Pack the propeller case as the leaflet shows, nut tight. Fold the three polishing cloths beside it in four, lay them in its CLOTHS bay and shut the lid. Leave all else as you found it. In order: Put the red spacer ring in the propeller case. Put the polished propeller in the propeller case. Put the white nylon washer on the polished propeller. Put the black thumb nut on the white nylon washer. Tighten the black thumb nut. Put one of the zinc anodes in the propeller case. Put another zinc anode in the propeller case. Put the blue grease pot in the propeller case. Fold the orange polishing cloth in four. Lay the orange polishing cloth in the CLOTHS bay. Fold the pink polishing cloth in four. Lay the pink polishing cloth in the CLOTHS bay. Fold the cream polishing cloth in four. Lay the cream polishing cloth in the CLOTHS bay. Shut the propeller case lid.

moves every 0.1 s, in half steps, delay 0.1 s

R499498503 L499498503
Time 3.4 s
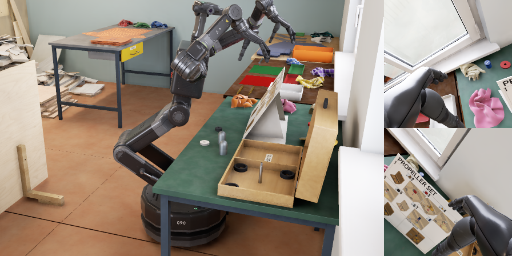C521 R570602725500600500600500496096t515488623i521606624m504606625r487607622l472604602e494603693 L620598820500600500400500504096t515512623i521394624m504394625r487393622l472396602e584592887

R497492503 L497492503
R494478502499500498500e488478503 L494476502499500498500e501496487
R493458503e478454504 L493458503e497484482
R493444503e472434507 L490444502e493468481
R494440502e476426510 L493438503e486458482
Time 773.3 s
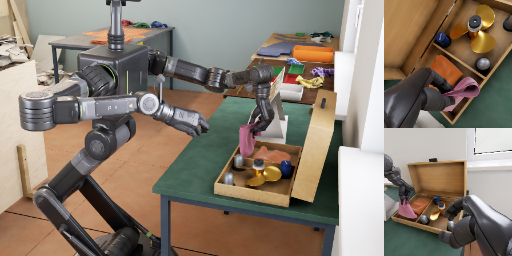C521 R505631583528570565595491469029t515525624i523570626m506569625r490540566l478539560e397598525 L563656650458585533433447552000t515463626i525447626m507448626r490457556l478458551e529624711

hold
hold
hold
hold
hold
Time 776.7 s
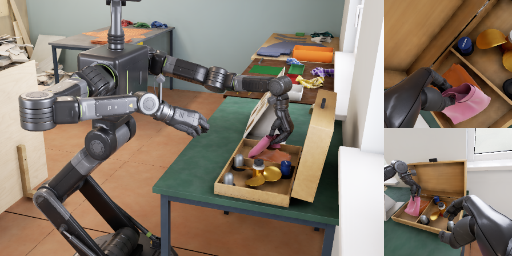C521 R505631583528570565595491469029t515525624i523570626m506569625r490540566l478539560e397598525 L583667645456587524425450542000t514463626i525447626m507448626r490457556l478458551e528619696

L506506500500496500500
hold
hold
hold
hold
hold
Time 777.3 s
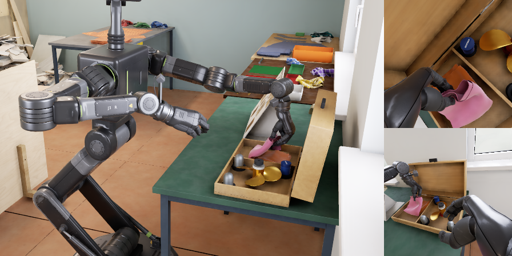C521 R505631583528570565595491469029t515525624i523570626m506569625r490540566l478539560e397598525 L584668644455586523424450541000t514463626i525447626m507448626r490457556l478458551e528619694

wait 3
L501502502499498498500
L505506502
L507510502499494496500
L509512501499492496500
L509514501499492496500
L509516501499494496500
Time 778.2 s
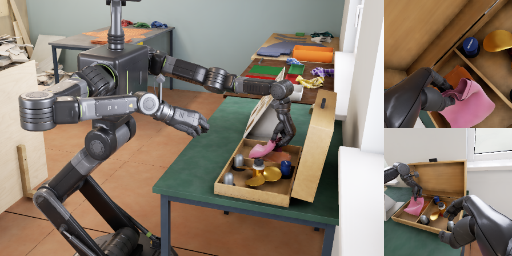C521 R505631583528570565595491469029t515525624i523570626m506569625r490540566l478539560e397598525 L586671644456588521421452538000t514463626i525447626m507448626r490457556l478458551e528619693

L508516499498494494500
L506516500498494494500
L506514500498494494500
L505512502499494496500
L503510501499494498500
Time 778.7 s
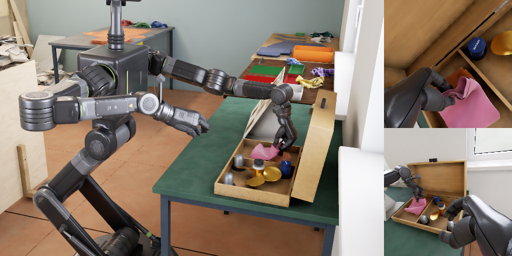C521 R505631583528570565595491469029t515525624i523570626m506569625r490540566l478539560e397598525 L588675643459589518418455534000t514463626i525447626m507448626r490457556l478458551e527621693

L503508501499496498500
hold
hold
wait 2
Lt502484495i498507497m499506496r500500501l500500501
Lt501494497i499500499m499499498r500501504l501501504
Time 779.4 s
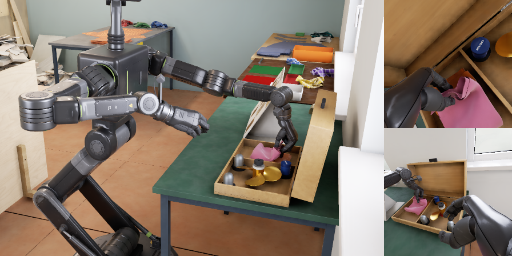C521 R505631583528570565595491469029t515525624i523570626m506569625r490540566l478539560e397598525 L589677643459590516416456532000t514463626i525447626m507448626r490457556l478458551e527622692

Lt501504498i499490500m500492499r500502508l501502507
Lt501507499i499489500m500491499r500502506l500502504
Lt501508499i499491499m500491500
Li500497499m500495500r500500502l500500502
Lt500502500m500499500r500500502
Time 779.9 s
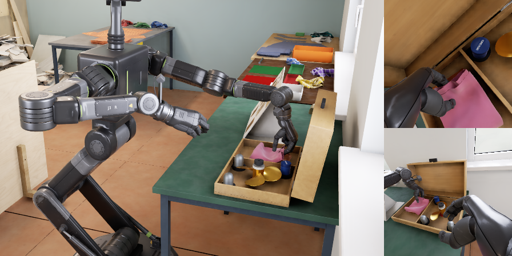C521 R505631583528570565595491469029t515525624i523570626m506569625r490540566l478539560e397598525 L589677643459590516416456532012t515466624i524438626m506440625r490460563l478460557e527622692

Li500501500r500500502
Lr500500502l500500501
hold
hold
Ll501501501
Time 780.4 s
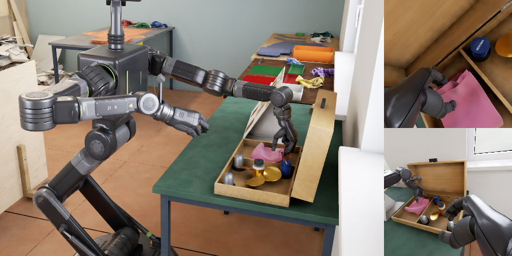C521 R505631583528570565595491469029t515525624i523570626m506569625r490540566l478539560e397598525 L589677643459590516416456532017t515470624i524437625m506437625r490460566l478460559e527622692

L501498502499500498500
L503498501498500494500
L504500500494500491500
L508500499494500490500
L511498500496498489500
